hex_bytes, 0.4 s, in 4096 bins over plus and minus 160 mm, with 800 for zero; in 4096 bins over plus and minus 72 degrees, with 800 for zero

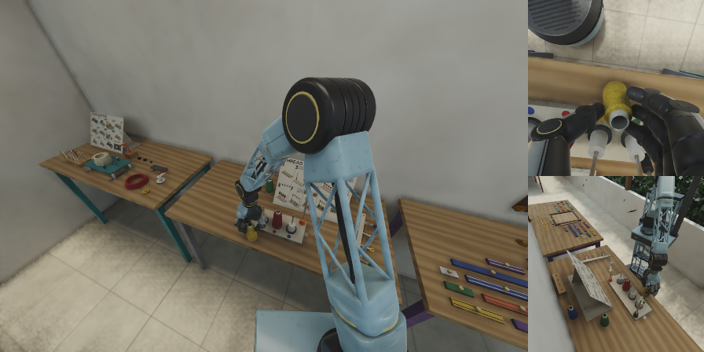R -64 759 519, 0 100 0, -96 0 29, 37, tips 0 -29 175, 30 23 176, 0 32 178, -30 24 177. Base. Camera 827, 0 64 77, 100 0 0

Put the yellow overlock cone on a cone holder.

7FA7FA5EA7FF800750DD78008CF7BB8007817E18007717D780078C7D9800800800
